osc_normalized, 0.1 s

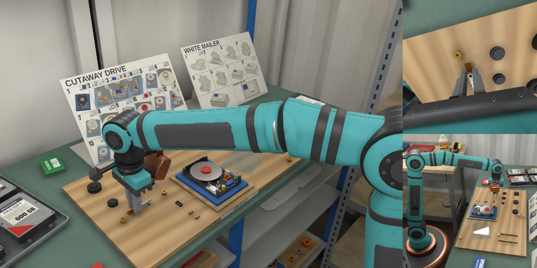R 694 110 36, 0 0 -100, 98 -19 0, 14. Base. Camera 170 556 647, 50 -71 -51, -81 -58 1

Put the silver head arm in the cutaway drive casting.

[-0.005, 0.001, 0.037, 0.000, 0.000, 0.000, 0.83, 0.000, 0.000, 0.000]
